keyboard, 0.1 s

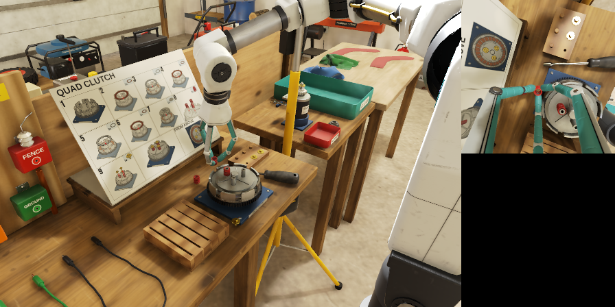R -46 523 778, -5 99 16, 66 15 -74, 13, tips 0 -13 198, 11 6 199, -11 7 199. Base. Camera 591, 0 54 84, 100 0 0

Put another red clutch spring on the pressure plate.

> d12 r9 s9 q2 x12
